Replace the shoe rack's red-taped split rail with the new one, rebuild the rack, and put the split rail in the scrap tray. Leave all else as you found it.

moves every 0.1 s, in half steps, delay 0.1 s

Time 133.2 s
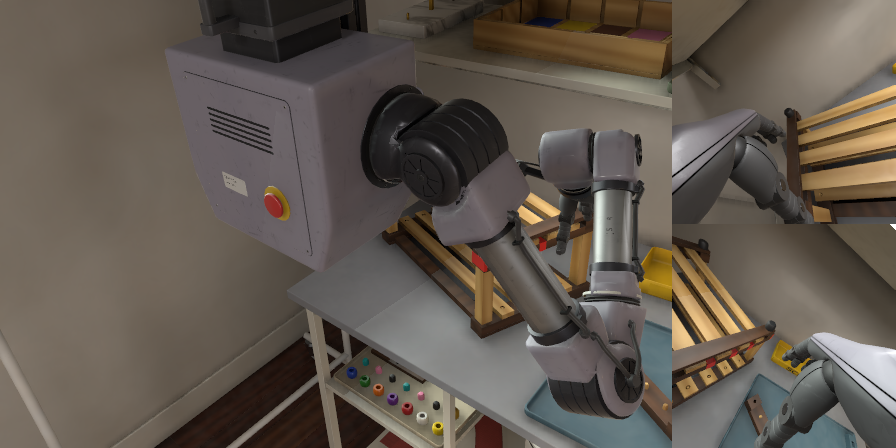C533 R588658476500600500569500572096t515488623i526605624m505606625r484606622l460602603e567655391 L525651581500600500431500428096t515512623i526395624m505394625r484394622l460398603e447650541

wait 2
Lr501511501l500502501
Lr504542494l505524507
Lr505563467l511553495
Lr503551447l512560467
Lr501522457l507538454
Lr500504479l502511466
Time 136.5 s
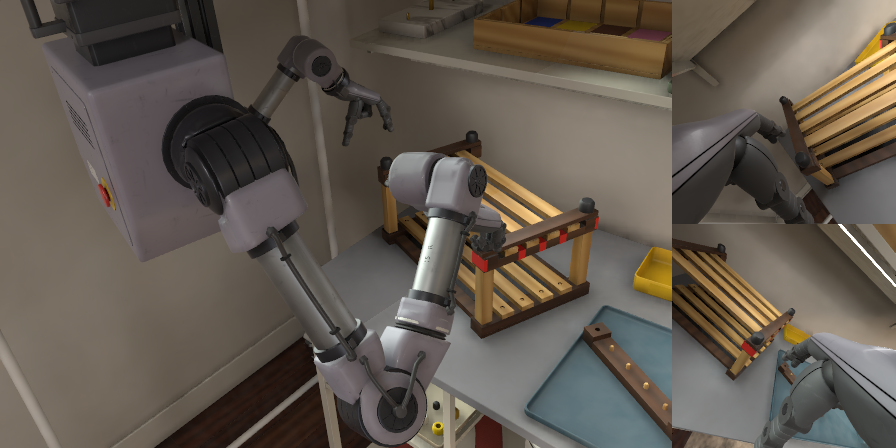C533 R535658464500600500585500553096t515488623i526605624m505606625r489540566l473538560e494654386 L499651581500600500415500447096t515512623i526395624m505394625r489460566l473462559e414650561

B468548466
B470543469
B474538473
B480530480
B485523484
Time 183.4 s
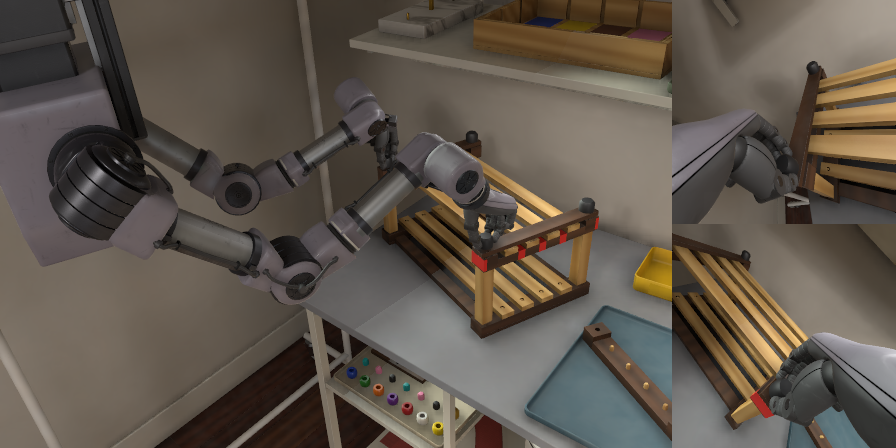C533 R552672497501600500565500576022t516529624i522566625m505566625r488542556l473539552e464654460 L511672587500600499467499406022t515472624i522435625m505435625r488458557l473461552e432652531

R500500498500388502500 L502500500500388502500
R500500498502398502500 L502500502500398502500r500499500l500499499
R501500496502412502500t500512496i500494498m500494498 L500500502500412502500t502487496i499508498m500506498
R498500498500446502500t500504499i500498499m500498499 L498500502500446502500t501495499i500503499m500502499l500499500
R498500500500476502500t500499500i500501500m500501500 L498500502500476502500t501500500i500499500m500499500r500501500l500501501
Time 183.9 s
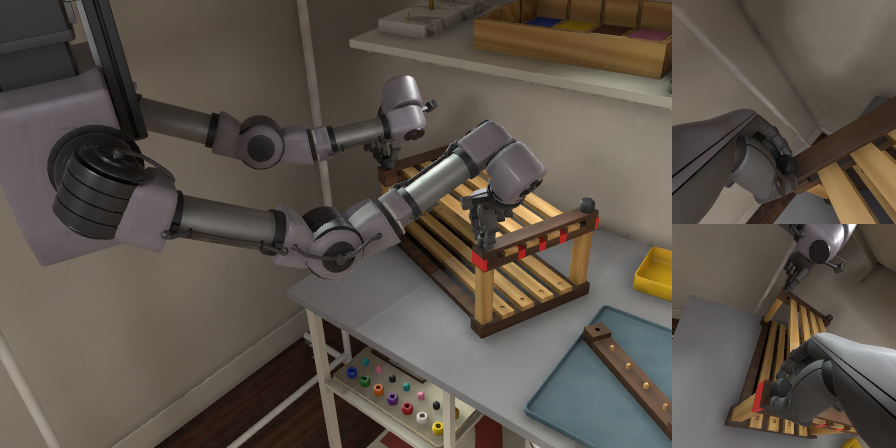C533 R552672496501600500481500598022t516529624i522566625m505566625r488543556l472540551e482638453 L511672587500600500553500415022t514472624i522435625m505435625r488457556l472460551e447630537

L498500502500492500500t501500500
R500500498500506502500i500501500m500501500 L498500500500504500500t501500500i500499500m500499500
R500502500500536502500t500499500i500501500m500501500 L500500498500534500500t500501500i500499500m500499500
R498502500500566500500t500497500i500503500m500503500 L500502498500568500500t500502500i500497500m500497500
R496502501500590500500t500497500i500503500 L497502497500592500500t500504500i500496500m500497500
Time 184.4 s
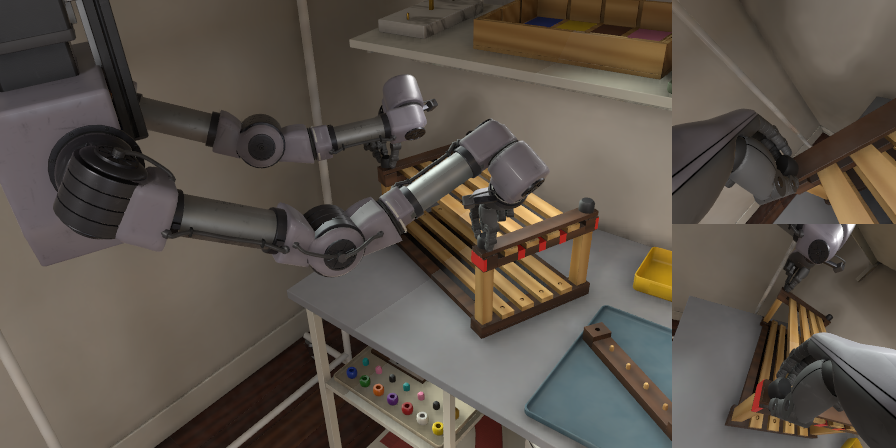C533 R552672496500600500492500600027t515526624i522568625m505568625r488543556l472540551e483637453 L511672587500600500543500410026t514474624i522433626m505432625r488458556l473461552e447630537

R497500504500606500500t500497500i500502500r500499501l500499501 L496500497500604500500t500502500
R499500504500610500500r500499505l500499504 L498500500502608500500r500501505l500501504
R502500502500612500500r500499505l500499504 L498500500502612500500t501500500l500501505
R502500502498614500500r500499505l500499505 L498500500502616500500r500501505l500501505
R502500502498614498500r500499505l500499504 L498498500500614498500r500501505l500500504
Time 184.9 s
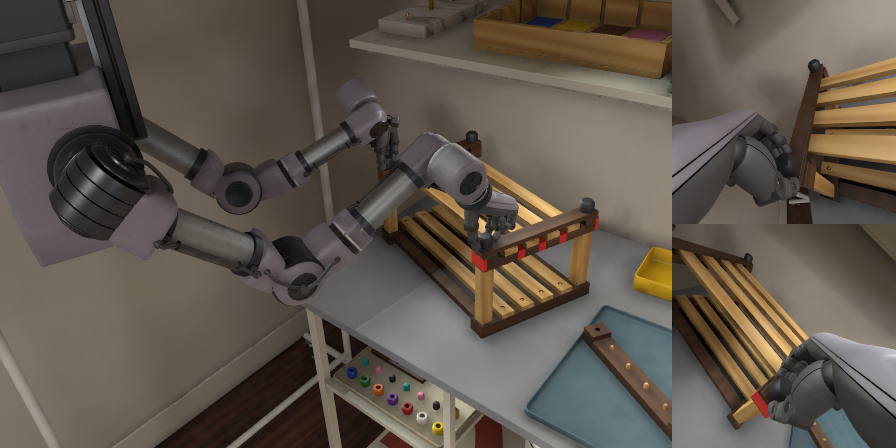C533 R552672497499600501578500563032t515523624i523571625m505570625r488541560l473539555e465654459 L511673587499600500450499413032t515477624i523429626m505430625r489459560l473462556e432652531

R501500504498616500500r500499505l500499504 L498498502500614498500t500501500r500501505
R502500502498612500500 L498498502500612500500l500500502
R503498503496614499500 L500498500498616500500
R504500503496612499500t500501500i500499500m500499500 L500498502498614500500t500499500i500502500m500501500
R504498503498604500500t500504500i500496500m500496500 L500500502498606500500t500496500i499506500m500504500
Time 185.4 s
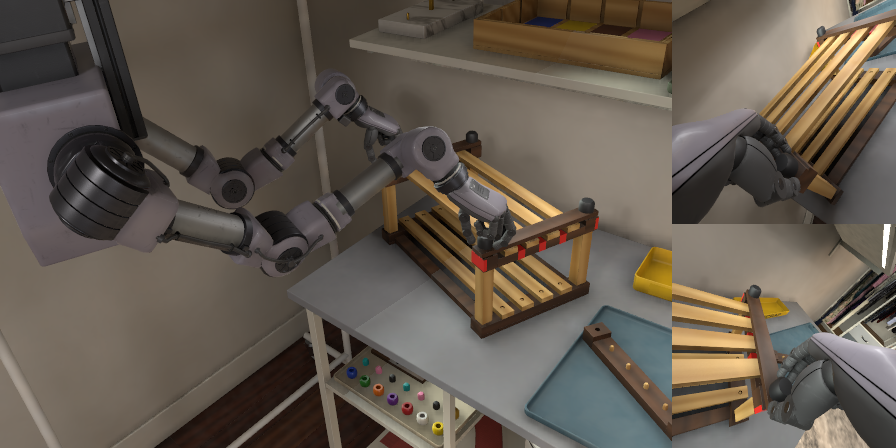C533 R552673497499600501593501463032t515523624i523571625m505570625r489540566l473538559e457650474 L510673587500600501400500501033t515477624i523429626m505430625r489460566l473462559e425657546

R504498501498590500500t500505500i499493500m500495500 L500498502498590502500t500492500m500505500
R502498498498562500500i500495500m500495500 L498498502498560502500t500496500i499506500m500505500
R500498498498530500500t500504500i500495500m500495500 L498498502498530502500t500496500i500501499m500501500
Rt500502500i500499500m500499500 Lt500496499i500504499m500502499
R500500500500500502500t500509498i500496499m500496498r500500499l500500499 L500500500498500502500t501488497i499507498m500505498r500499498l500500498
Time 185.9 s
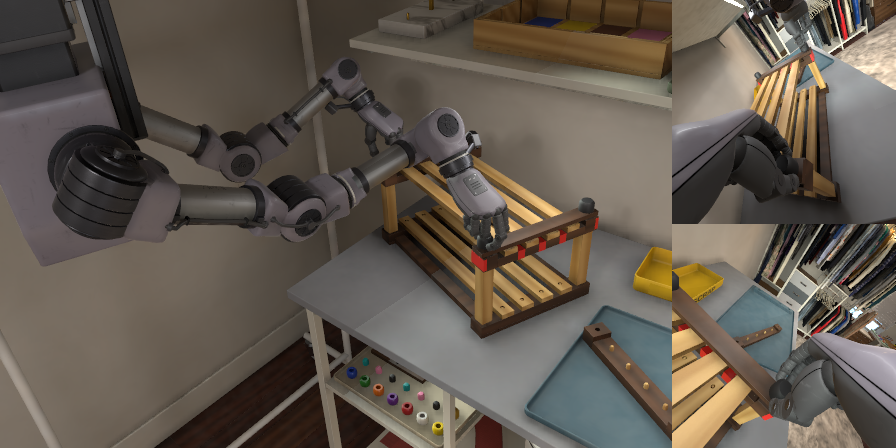C533 R553672497501600500558500419023t515527625i522565626m505566626r489540566l473538559e467636479 L510672587500600501417500555024t515473625i522434626m505433626r489460566l473462559e428648560

R498502500500470502500t501516495i499493498m500493497r500500497l500500497 L500500500498470500500t501483494i499510497m500509496r500500497
R498502502500432500500t502518494i499492497m500492496 L500500498500432500500i499510497l500500497
R496502499500404500500t501518494i499490497m500490496r500500497 L501500496500404500500t501483495i499510497m500510497r500500497
R498500500500392500500t501517495r500500497l500500498 L502500498500390500500t502483495r500500497l500500498
R498500498500388500500l500500498 L502500500500388500500m500509497l500500498
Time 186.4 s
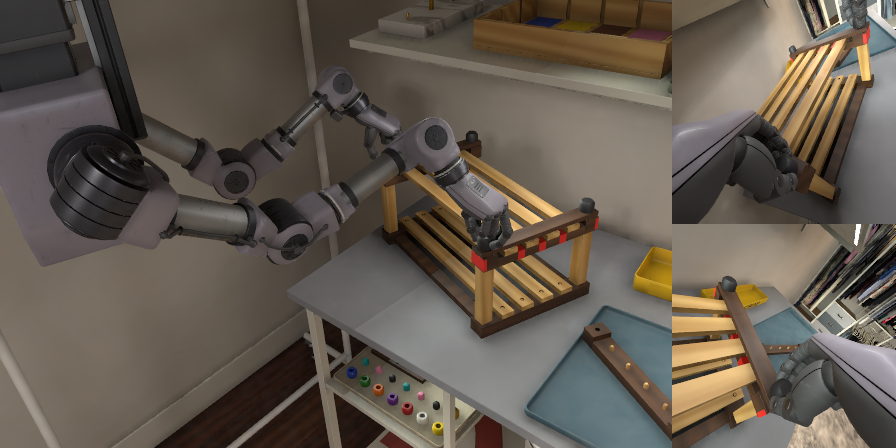C533 R553672497500600500591500458020t516530624i522564625m505566625r489540562l473538556e460646477 L510672587500600500400500506021t514471624i522436625m505434625r489460562l473462556e425655553

R496500497500386500500r500500497l500500498 L502500500502388500500t503482495r500500497l500500498
R496500497500386500500l500501498 L502500498502388502500
R498500498500384500500r500501497l500501498 L502500498502384502500r500499497l500499498
R498500498502388500500 L502500500502388500500
R500500498502386500500m500491497r500501498l500501498 L502500500502386500500
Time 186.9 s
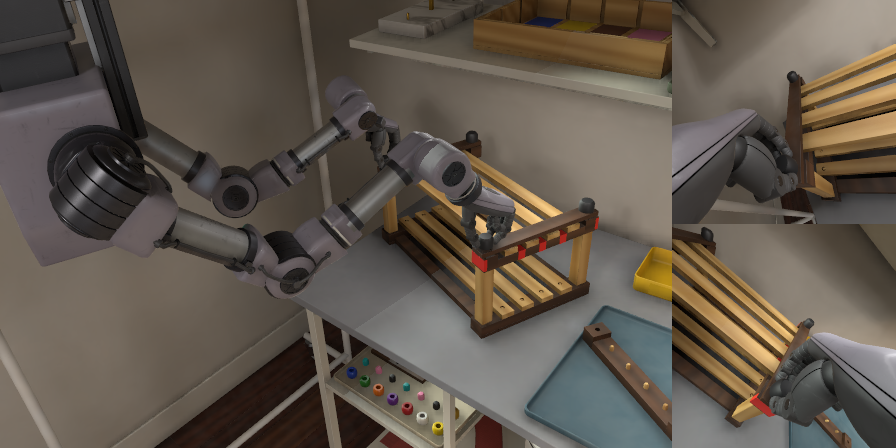C533 R552672497500600499582501558020t516529624i522564625m505565625r488541558l473538553e461655464 L511672587500600499445499417020t515471624i522436625m505435625r488459558l473462553e429655533

R500500498502386500500 L502500500502388502500r500499499l500499498
R500500498502386502500 L502500500500388502500
R500500498502394502500t500518495r500501499l500501499 L502500502500394500500
R500500498502406502500t500515496i499492498m500492498 L502500502500408500500t502485496i499508498m500508497r500499499l500499499
R500500498502438500500t500507498i500497499m500497499 L498500502500440502500t501494498i500503499m500503499l500499500
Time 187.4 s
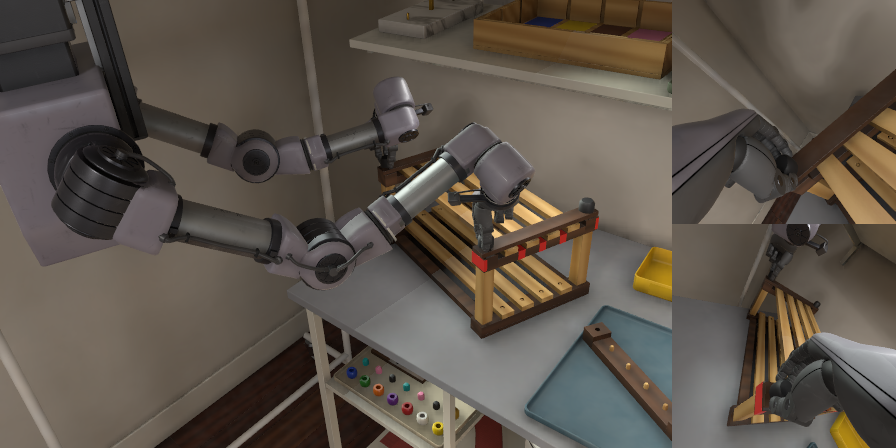C533 R552672496500600499496501600020t516529624i522563625m505565625r488542556l472540551e479643453 L511672587500600500540500408020t515471624i522436625m505435625r488458556l472461551e444637535

R500500498502472500500t501500500i500501500m500501500r500499501l500499501 L498500502500472502500t500501500i500499500m500499500r500501500l500500501
L496500501500490500500r500501501l500501501
Rt500499500i500501500m500501500 L498500500500500500500i500499500m500499500
R500500500500526500500 L500502498498528500500t501500500i500499500m500499500
R500500502500562500500t499498500i500502500m500502500 L502502498498562500500t500501500i500498500m500498500
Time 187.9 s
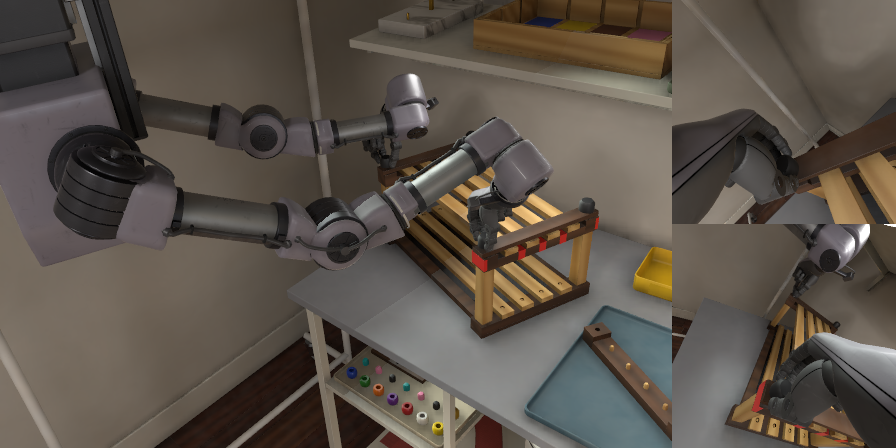C533 R552672496500600500478500597024t516527624i522566625m505567625r488541557l473539552e484634454 L511672588500600500556500417025t515473624i522435625m505433625r488458557l472461552e449626539

R496504501500588502500t499496500i500504500m500504500 L496504497500588500500t500504500i500496500m500496500
R498502502500604500500t500496500 L497500497502604500500
R500500502500612500500t500498500i500502500 L498500498502612498500i500497500m500498500r500500501l500500501
R499500504500612500500t500499500i500501500r500499504l500499503 L498500500502612498500r500501505l500501504
R501500504500612498500i500501500r500499505l500499505 L498498502500612500500r500501505l500501505
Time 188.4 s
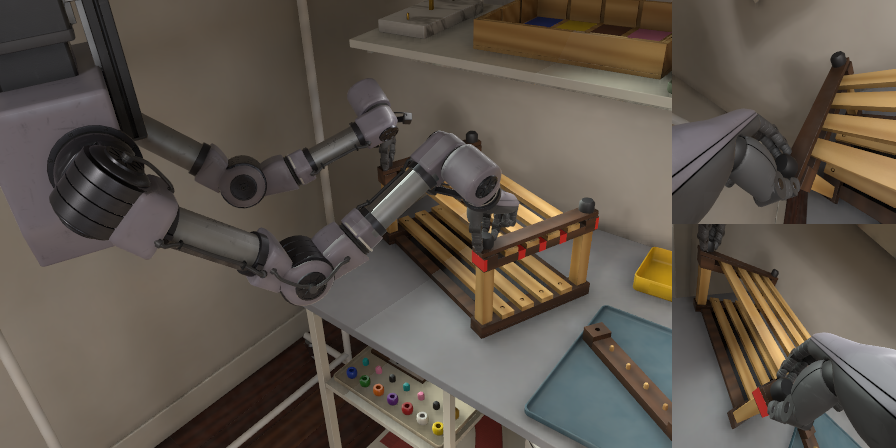C533 R552672496499600500561500579032t516523624i522570625m505571625r488541557l473539552e469652456 L511673587500600499472499404032t515477624i523430625m505429625r488459557l473461552e436648531

R501500504498612498500r500499506 L498498500500612500500i500499500r500501506l500501505
R501500504498612500500r500500505l500499504 L498500500500612498500r500501505l500501504
R502500502498614500500r500500504l500500503 L500500500500614498500
R503498503498612500500 L500498502500612500500r500500502
R503498503498614500500i500499500m500499500 L500496502498616500500
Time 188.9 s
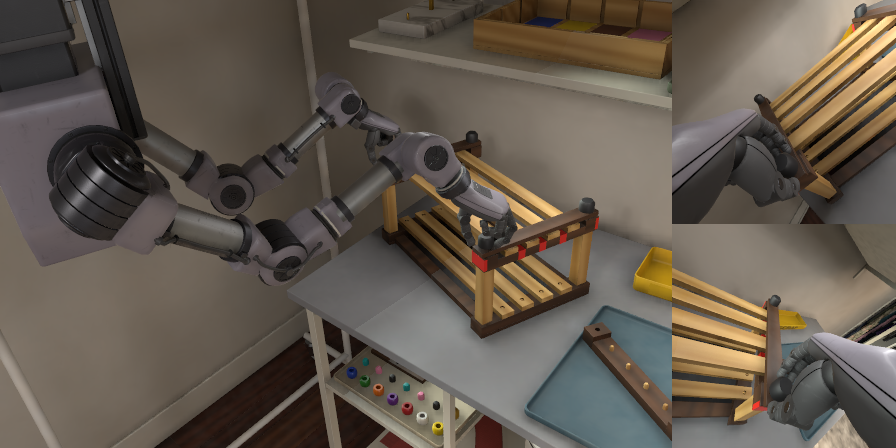C533 R552672497499600501599501488033t516523624i523571625m505571625r489540565l473538558e457653471 L510673587500600501403500475033t515477624i523429625m505429625r489460565l473463559e426657540

R504498503498606500500t499504500i500496500m500496500l500500501 L498498502498608500500t500496500i500504500m500504500
R502500502498594500500t499505500i500495500m500495500 L498498502498594500500t500493500i499507500m500507500
R502498498496566499500i500495500m500495500 L500498500496566501500i500505500m500505500
R500498498498528502500t500504500i500499500m500500499 L500498502496528501500i500505500
R498500498500508502500t501501500i500499500m500498499 L498500500498508502500t501496499i500502499m500502499
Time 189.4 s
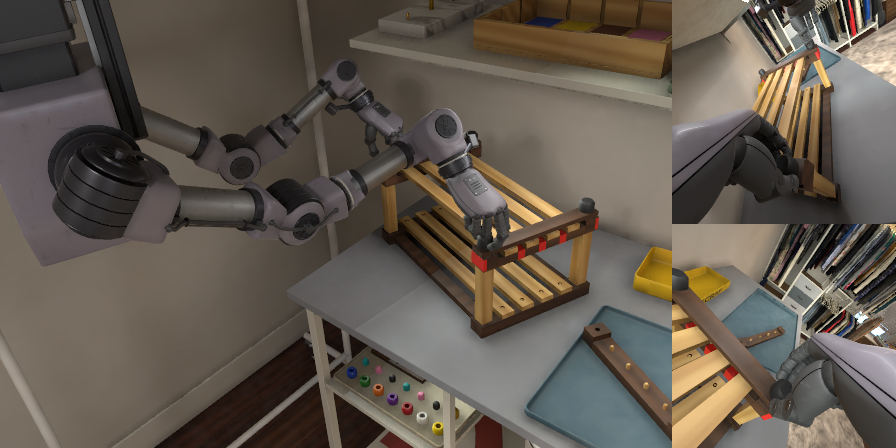C533 R553672497501600500561499421025t515527624i522566626m505567626r489540566l473538560e465638479 L510672587500600501415500552025t515473625i522434626m505434626r489460566l473463559e427650559

Rt501508498i500496499m500495498r500500499l500500499 Lt501490497i500506498m500505498r500500498l500499498
Rt501514496i499491498m500491498r500500497l500500497 L500500500t501487497i499507498m500506498r500500497l500500497
R500500502500478500500t502518494i499490497m500491497 L500500500500478500500t501488497m500506498
R498500502500444500500i499490497r500500497 L500500498500444500500t501488497i499508498m500506498r500500497l500500498
R496500499500414500500t501518495i499490497m500491497r500500497l500500498 L501500496500414500500r500500497l500500498
